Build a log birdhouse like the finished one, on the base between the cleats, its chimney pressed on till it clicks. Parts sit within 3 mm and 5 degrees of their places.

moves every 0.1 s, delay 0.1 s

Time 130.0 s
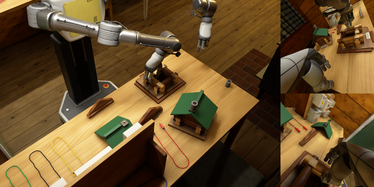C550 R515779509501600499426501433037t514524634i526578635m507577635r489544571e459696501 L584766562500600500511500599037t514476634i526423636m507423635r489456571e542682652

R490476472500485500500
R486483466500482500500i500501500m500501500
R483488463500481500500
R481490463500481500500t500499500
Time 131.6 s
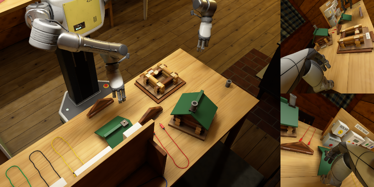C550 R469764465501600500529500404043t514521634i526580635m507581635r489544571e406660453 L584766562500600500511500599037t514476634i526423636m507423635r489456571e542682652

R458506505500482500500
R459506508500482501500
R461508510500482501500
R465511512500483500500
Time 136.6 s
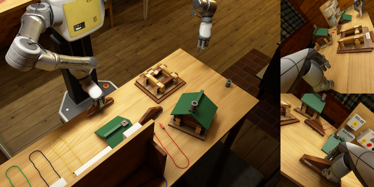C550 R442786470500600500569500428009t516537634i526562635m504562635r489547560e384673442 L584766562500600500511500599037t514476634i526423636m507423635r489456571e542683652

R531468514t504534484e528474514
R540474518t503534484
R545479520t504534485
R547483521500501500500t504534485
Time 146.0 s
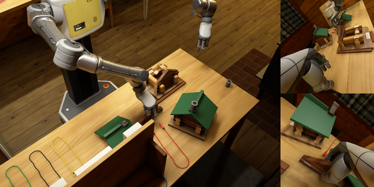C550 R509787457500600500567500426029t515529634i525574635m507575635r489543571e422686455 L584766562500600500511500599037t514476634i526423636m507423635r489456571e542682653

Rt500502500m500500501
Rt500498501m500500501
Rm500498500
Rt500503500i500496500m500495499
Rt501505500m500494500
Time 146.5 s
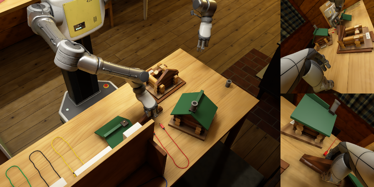C550 R509789457500600500567500426028t515529634i525573635m507573636r489543571e423688455 L584766562500600500511500599037t514476634i526423636m507423635r489456571e542682653

Rt501505500i500496500m500495500
Rt501504500i500496500m500495500
R498499500t501504500i500496500m500495500
Rt501504500i500496500m500495500
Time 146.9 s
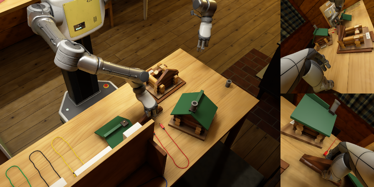C550 R509789457500600500567500426018t516534634i525568635m507567635r489543571e423688455 L584766562500600500511500599037t514476634i526423636m507423635r489456571e542682653

Rt501504500i500496500m500498500
Rt500499500i500495500m500500499
Rt501508498i500497499m500495498
Rt502522492i498491496m499489495r500500497
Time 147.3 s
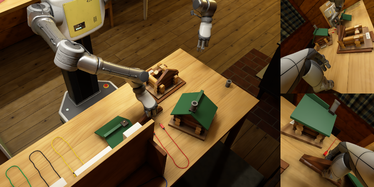C550 R509789457500600500567500426014t516535635i526564636m507565635r489543571e423688455 L584766562500600500511500599037t514476634i526423636m507423635r489456571e542682653

Rt504535485i497486494m499484493
Rt504536483i497484493m499483491r500500497
Rt504535483i498483493m499483491r500500497
Rt504534484r500500497
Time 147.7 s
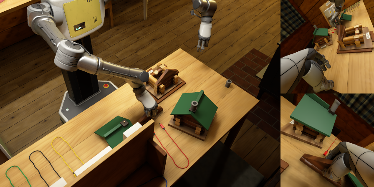C550 R509789457500600500567500426010t517538634i525564635m508563635r489543568e423688455 L584766562500600500511500599037t514476634i526423636m507423635r489456571e542682653

Rt504534484i497483493m498482491r500500497
Rt504534484r500501497
R499497500t504534484r500501497
R499489500t504534484r500501497
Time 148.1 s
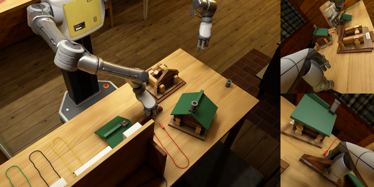C550 R509789457500600500567500426010t516538634i525564635m509563635r489544564e423688455 L584766562500600500511500599037t514476634i526423636m507423635r489456571e542682653

R498478501t504534484
R498463503t504534484r500501498
R499453507t504534484
R501448514t504534484r500501499
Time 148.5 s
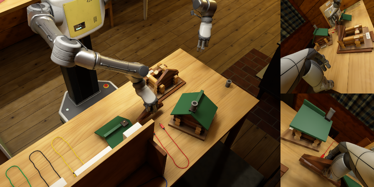C550 R509777457500600500567500426010t517538634i525564635m509563635r489545561e421681455 L584766562500600500511500599037t514476634i526423636m507423635r489456571e542682653

R502449520t504534484r500501499
R503453528t504534484
R503457534t504534484
R504463540t504534484e511475518
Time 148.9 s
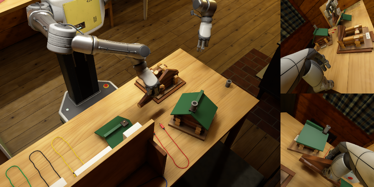C550 R510758466501600500567499426010t517538634i525564635m509563635r489546560e419668457 L584766562500600500511500599037t514476634i526423636m507423635r489456571e542682653

R504468545t504534484
R505474548t504534484
R505480550500499500500t504534484
R506487552t504534484
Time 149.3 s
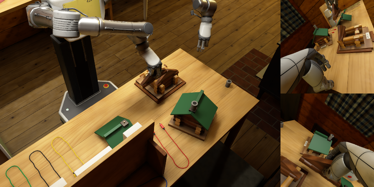C550 R512744485500600500567499426010t517538634i525564635m509563635r489546560e424657466 L584766562500600500511500599037t514476634i526423636m507423635r489456571e542683653

R506493553t504534484
R505502554t504534484m497481490
R505510552t504534484
R505521547501499500500t504534484i498484493
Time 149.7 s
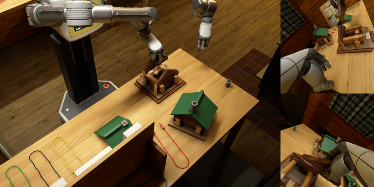C550 R516742511500600500568499426009t516538634i525563635m511563635r489546560e435654478 L584766562500600500511500599037t514476634i526423636m507423635r489456571e542683652

R504531540t505535484i498485494
R502539527t505535484m494481490
R500541515t505535483i497486494
R499532507t505535483
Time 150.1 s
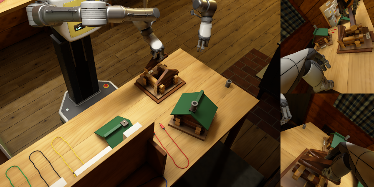C550 R518757526500600500568500427010t516538634i526563635m507563635r489546560e447662489 L584766562500600500511500599037t514476634i526423636m507423635r489456571e542683652

R498520502t505535484m500482491
R498509500t505535484
R498502500t505535484i496484494
Rt505535483m503483491
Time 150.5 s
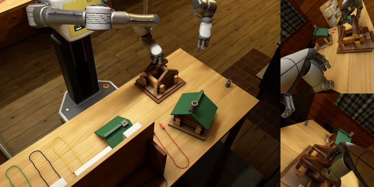C550 R518765527500600500568500427009t516538634i526563635m503563635r489546560e450668491 L584766562500600500511500599037t514476634i526423636m507423635r489456571e542683652

Rt505535483
Rt505534484i497483493
R499502500499498499500t504534483m497482490
R498506501499496499500t505534483i497484493
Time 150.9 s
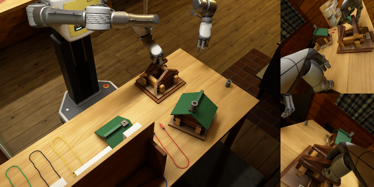C550 R518766527500600500568500427009t516538634i525563635m510563635r489546560e450668491 L584766562500600500511500599037t514476634i526423636m507423635r489456571e542683652

R498506501t505534483
R498505500t505534484m500483491
R499504499t504534484
R499504500t504534484
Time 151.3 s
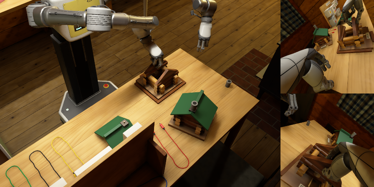C550 R518769527501600500571499429009t517538634i524564635m506563635r489546560e451670491 L584766562500600500511500599037t514476634i526423636m507423635r489456571e542683652

R498504500t504534484m498482491
R498503500t504534484
R498502500t504534484
R499501500t504534484m503483491
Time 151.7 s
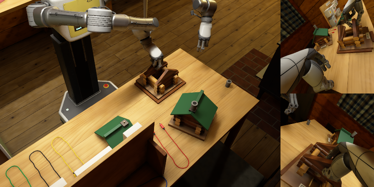C550 R518771527501600500571499429009t517538634i524564635m502562635r489546560e451671491 L584766562500600500511500599037t514476634i526423636m507423635r489456571e542683652

Rt504534485
R498500500t503533484
Rt503534484
Rt503534484
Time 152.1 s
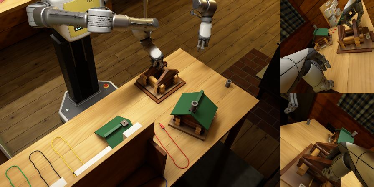C550 R518771527501600500571499429009t516538634i525563635m510563635r489546560e451672491 L584766562500600500511500599037t514476634i526423636m507423635r489456571e542683652

Rt502526489i498488495m496486493
Rt501509497i500496498m498495498
Rt500499500i500501500m501500500
Rm501501500
Ri500501500
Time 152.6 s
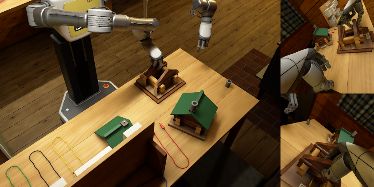C550 R518771527501600499571499429012t516536634i525564635m509563635r489546560e452672491 L584766562500600500511500599037t514476634i526423636m507423635r489456571e542683652

Rt500500499i500501500m500501500
Rt500498500i500503500m501503500
Rt499494499i500507500m500508499r500499503
Rt499493500i500507500r500499506
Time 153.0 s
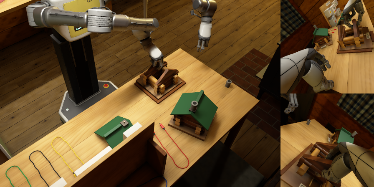C550 R518771527501600500571499429017t516534634i525567635m511566635r489546560e452672491 L584766562500600500511500599037t514476634i526423636m507423635r489456571e542683652

Rt499496500i500504500m498505500r500499507
Rr500499506
Rm497500501r500499505
Rr500499504
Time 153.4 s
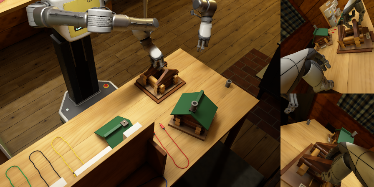C550 R518771527501600500571499429028t515529634i525572635m509573635r489545568e451672491 L584766562500600500511500599037t514476634i526423636m507423635r489456571e542683652

hold
hold
R499489500
R499477500e497486502
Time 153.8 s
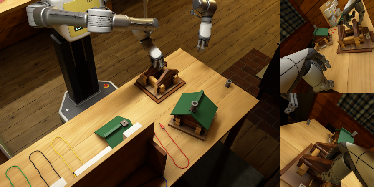C550 R518771527501600500571499429028t515529634i525572635m507572635r489544571e451672491 L584766562500600500511500599037t514476634i526423636m507423635r489456571e542683652

R498463500
R498453501 L497498500
R498447500 L494496496500499500500
R498445500 L490494491500498500500
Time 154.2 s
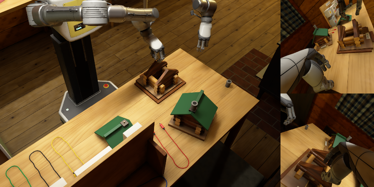C550 R518754527501600499571499429027t515529634i525572635m507572635r489544571e448662490 L584766562500600500511500599037t514476634i526423636m507423635r489456571e542682652

R498445500 L483491483500497499500
R497445499 L476488475500495499500
R493445496 L470486467500494500500
R488446493500501500500 L465485462500494500500i500499500m500499500
